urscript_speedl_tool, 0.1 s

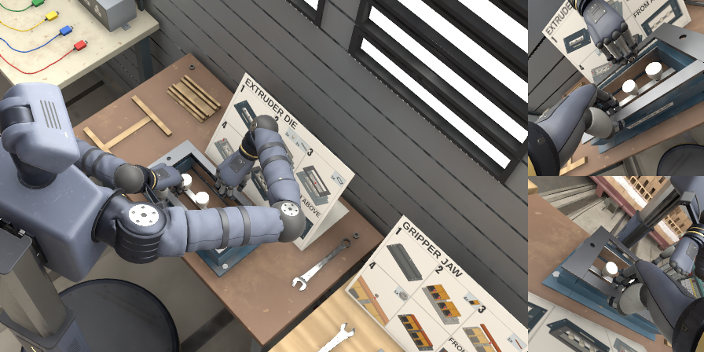R 21 1727 926, 0 100 0, -74 0 -67, 15, tips 15 32 124, 22 62 126, 4 63 126, -12 63 122, -28 57 110. L -155 1727 907, -1 100 -1, -74 -1 -67, 15, tips 15 -32 124, 22 -62 126, 5 -63 126, -12 -63 122, -28 -59 109. Base. Camera 2677, 5 87 49, 100 -6 0

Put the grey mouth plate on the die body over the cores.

speedl(in_tool([-0.001, 0.002, 0.016, 0.05, -0.10, -0.02]), a=5) # right
rq_move(253) # right
set_thumb([0.000, 0.000, 0.000]) # right
set_index([0.000, 0.000, 0.000]) # right
set_middle([0.000, 0.000, 0.000]) # right
set_ring([0.000, 0.000, 0.000]) # right
set_little([0.000, 0.000, 0.000]) # right
speedl(in_tool([-0.001, 0.006, 0.017, 0.07, -0.10, 0.01]), a=5) # left
rq_move(254) # left
set_thumb([0.000, 0.000, 0.000]) # left
set_index([0.000, 0.000, 0.000]) # left
set_middle([0.000, 0.000, 0.000]) # left
set_ring([0.000, 0.000, 0.000]) # left
set_little([0.000, 0.000, 0.000]) # left
set_base([0.000, 0.000, 0.00])
